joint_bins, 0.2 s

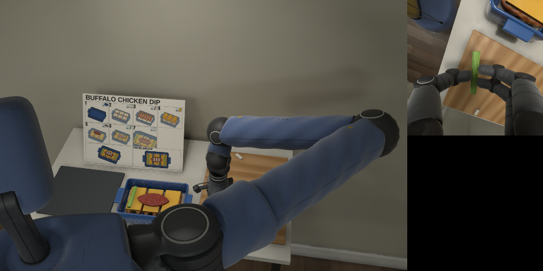R joints 82 73 -106 124 -72 -15 143, 509 -444 100, -1 0 -100, 100 -6 -1, 9, tips 0 -17 158, 15 14 159, -15 14 159. Torso joints 886. Camera -334 -163 1332, 69 -19 -70, -28 -96 -2

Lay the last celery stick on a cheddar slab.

130 119 126 124 128 130 104 0 128 128 128 128 128 128 128 128 128 131
